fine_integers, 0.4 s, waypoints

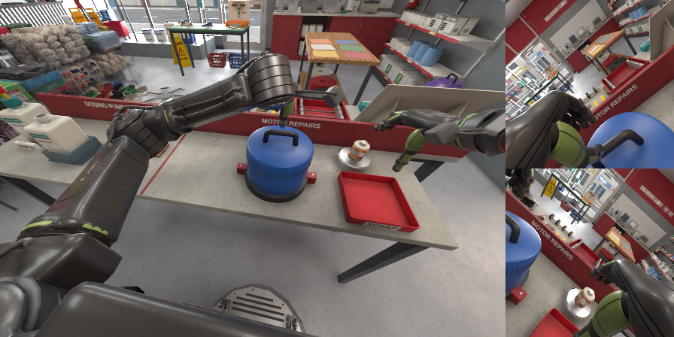R 482 -257 257, 30 7 -95, 93 21 30, 96, tips 15 -12 123, 21 106 124, 4 106 125, -13 107 122, -28 104 102. L 538 6 275, 34 -4 -94, -94 9 -34, 33, tips 15 -23 124, 21 -71 126, 4 -71 125, -12 -72 122, -28 -74 109. Base. Camera 100 13 529, 66 13 -74, 19 -98 0
48162,-25690,25681,18318,22875,3617,9600,1500,-1206,12306,2111,10567,12423,395,10634,12532,-1255,10672,12162,-2816,10438,10221,53765,557,27528,-19353,21405,-3766,3348,1526,-2250,12432,2095,-7091,12571,413,-7106,12537,-1244,-7206,12169,-2756,-7388,10906,0,0,0

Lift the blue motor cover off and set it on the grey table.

48165,-25677,25684,18307,22865,3611,9600,1492,-1200,12307,2112,10562,12425,393,10631,12533,-1256,10666,12164,-2816,10434,10224,55458,726,19756,-19352,21406,-3765,3351,1516,-2256,12435,2093,-7084,12573,410,-7099,12541,-1247,-7200,12173,-2747,-7360,10912,5,-14,1
